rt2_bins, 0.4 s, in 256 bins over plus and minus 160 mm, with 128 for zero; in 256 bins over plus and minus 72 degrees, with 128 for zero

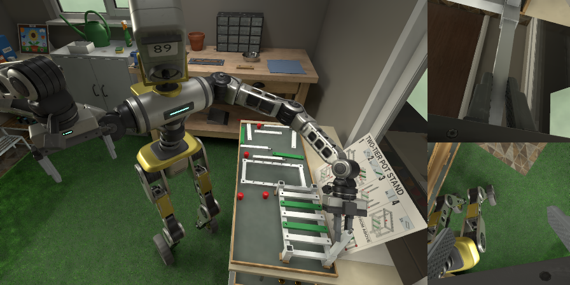R 247 -319 474, 0 0 -100, 0 -100 0, 110. L 680 209 180, 51 -49 -71, 69 72 0, 16. Base. Camera 709 -291 844, -61 45 -66, 60 80 -1

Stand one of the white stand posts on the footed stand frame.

0 128 128 128 128 128 128 0 128 128 115 128 128 128 255 128 128 128
